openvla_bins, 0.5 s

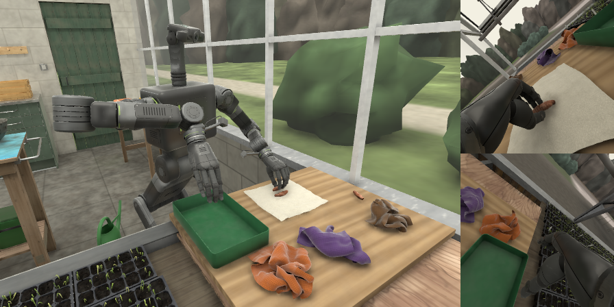R -57 102 809, 4 93 36, 42 31 -85, 96, tips 15 -12 123, 21 106 124, 4 106 125, -13 107 122, -28 104 102. L 211 144 1195, 22 97 3, -45 7 89, 12, tips 15 -32 124, 21 -59 125, 4 -58 125, -13 -53 122, -28 -55 110. Base. Camera 1379, -4 -93 -36

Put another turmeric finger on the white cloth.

128 128 128 128 128 128 255 128 128 128 128 128 128 128 128 128 128 128 128 128 128 128 128 134 130 128 129 126 0 128 128 128 128 128 128 128 128 128 128 128 128 128 128 128 128 128 128
